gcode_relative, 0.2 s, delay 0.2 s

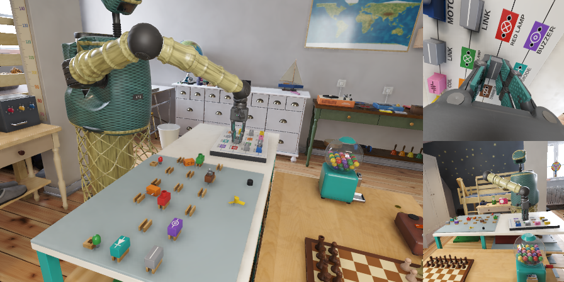R 688 219 50, 1 0 -100, -90 -43 -1, 22. Base. Camera 1307 -754 441, -59 73 -34, 77 64 5

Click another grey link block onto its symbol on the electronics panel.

G91 G1 X0.0 Y0.2 Z12.4 A0.0 B0.0 C0.0 S0.0
